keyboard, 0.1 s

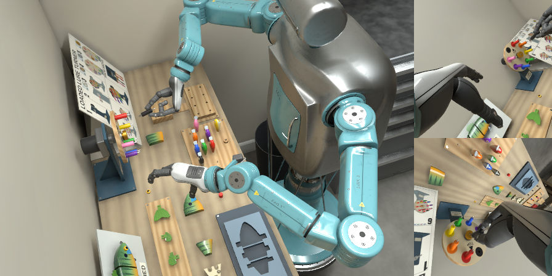R -251 941 872, -92 27 -29, 40 69 -60, 2, tips 15 34 124, 16 57 125, 7 45 63. L -161 918 576, -50 86 10, 83 51 -20, 96, tips 15 12 123, 21 -106 124, 4 -106 125. Base. Camera 1182, -6 78 62, 100 8 0

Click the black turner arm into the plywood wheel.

R> a6 r4 s16 k1 j3 x2
